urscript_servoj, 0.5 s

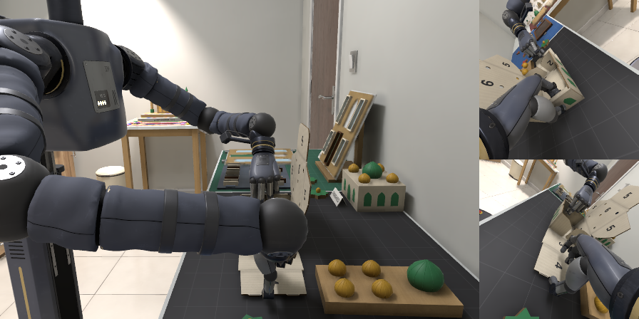R joints 46 50 -57 74 116 -71 -88, 509 -241 21, -1 23 -97, -5 97 23, 39, tips 15 10 115, 15 84 116, 6 44 74, -10 40 66, -21 39 59. L joints 49 34 -63 97 79 -62 -38, 479 42 43, 3 -3 -100, -4 100 -3, 3, tips 15 -38 123, 23 -57 123, 7 -56 122, -10 -44 54, -22 -41 51. Torso joints 678. Base. Camera 532 -797 378, -12 96 -24, 99 11 -2
servoj([0.8039, 0.8704, -1.0009, 1.2966, 2.0291, -1.2452, -1.5278]) # right
rq_move(151) # right
set_thumb([0.015, 0.010, 0.115]) # right
set_index([0.015, 0.084, 0.116]) # right
set_middle([0.006, 0.044, 0.074]) # right
set_ring([-0.010, 0.040, 0.066]) # right
set_little([-0.021, 0.039, 0.059]) # right
servoj([0.8483, 0.5885, -1.0937, 1.7013, 1.3720, -1.0886, -0.6718]) # left
rq_move(246) # left
set_thumb([0.015, -0.038, 0.123]) # left
set_index([0.023, -0.057, 0.123]) # left
set_middle([0.007, -0.056, 0.122]) # left
set_ring([-0.010, -0.044, 0.054]) # left
set_little([-0.022, -0.041, 0.051]) # left
set_torso([0.678])
set_base([0.000, 0.000, 0.0000])

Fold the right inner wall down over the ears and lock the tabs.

servoj([0.7870, 0.8359, -0.9849, 1.2631, 2.0555, -1.2470, -1.5620]) # right
set_thumb([0.015, 0.009, 0.116]) # right
set_index([0.015, 0.084, 0.117]) # right
set_middle([0.007, 0.043, 0.075]) # right
servoj([0.8337, 0.5803, -1.1004, 1.6628, 1.3898, -1.0875, -0.6948]) # left
rq_move(255) # left
set_thumb([0.020, -0.073, 0.104]) # left
set_index([0.021, -0.045, 0.118]) # left
set_middle([0.006, -0.044, 0.116]) # left
set_ring([-0.010, -0.043, 0.056]) # left
set_little([-0.021, -0.041, 0.051]) # left
set_torso([0.677])
set_base([0.000, 0.000, 0.0001])
